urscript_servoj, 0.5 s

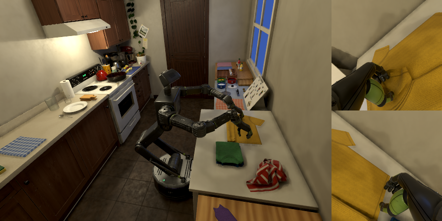R joints 88 31 -87 78 59 -68 54, 643 -156 883, -1 1 -100, 100 -3 -1, 37, tips 15 21 124, 21 72 125, 4 73 125, -12 73 122, -28 75 109. L joints 83 33 -87 82 54 -66 56, 624 146 838, -1 0 -100, -100 1 1, 36, tips 15 -21 124, 21 -72 125, 4 -73 125, -13 -72 121, -28 -74 109. Torso joints 323. Base. Camera 418 -1351 1795, -27 83 -49, 96 24 -11
servoj([1.5322, 0.5490, -1.5111, 1.3625, 1.0295, -1.1855, 0.9370]) # right
rq_move(158) # right
set_thumb([0.015, 0.021, 0.124]) # right
set_index([0.021, 0.072, 0.125]) # right
set_middle([0.004, 0.073, 0.125]) # right
set_ring([-0.012, 0.073, 0.122]) # right
set_little([-0.028, 0.075, 0.109]) # right
servoj([1.4404, 0.5683, -1.5144, 1.4399, 0.9474, -1.1473, 0.9815]) # left
rq_move(159) # left
set_thumb([0.015, -0.021, 0.124]) # left
set_index([0.021, -0.072, 0.125]) # left
set_middle([0.004, -0.073, 0.125]) # left
set_ring([-0.013, -0.072, 0.121]) # left
set_little([-0.028, -0.074, 0.109]) # left
set_torso([0.323])
set_base([0.000, 0.000, 0.0000])

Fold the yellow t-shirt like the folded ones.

servoj([1.5319, 0.5483, -1.5111, 1.3611, 1.0298, -1.1853, 0.9363]) # right
set_index([0.021, 0.073, 0.125]) # right
servoj([1.4384, 0.5505, -1.5113, 1.3997, 0.9538, -1.1363, 0.9597]) # left
rq_move(81) # left
set_thumb([0.015, -0.006, 0.124]) # left
set_index([0.020, -0.088, 0.125]) # left
set_middle([0.004, -0.087, 0.126]) # left
set_ring([-0.013, -0.080, 0.122]) # left
set_little([-0.028, -0.082, 0.109]) # left
set_base([0.000, 0.000, -0.0002])
